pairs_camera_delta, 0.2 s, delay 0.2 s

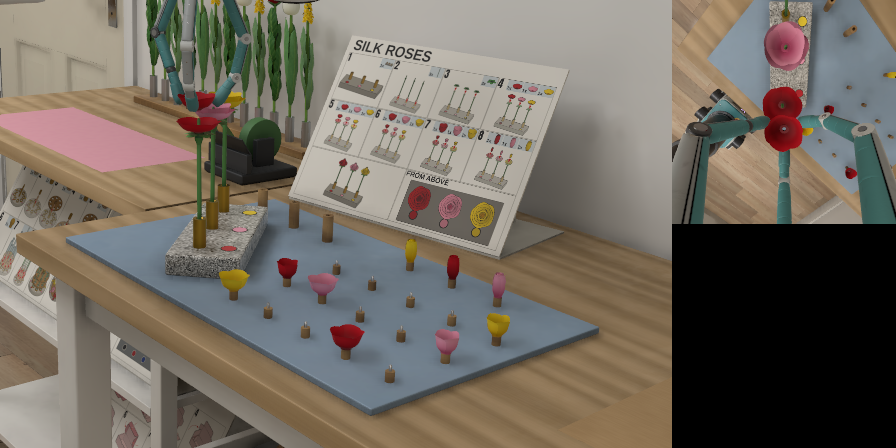R -177 -160 1390, -5 95 30, 83 20 -53, 40, tips 0 -27 200, 23 13 199, -23 14 199. Base. Camera 515, 5 -95 -30

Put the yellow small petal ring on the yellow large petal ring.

position x=-1 y=-1 z=+28 rotation rx=+0.0 ry=+0.0 rz=-0.1 grip=-1 thumb thumb_x=+0 thumb_y=+0 thumb_z=+0 index index_x=+0 index_y=+1 index_z=+0 middle middle_x=+0 middle_y=+0 middle_z=+0 | base forward=+0 left=+0 turn_left=+0.0
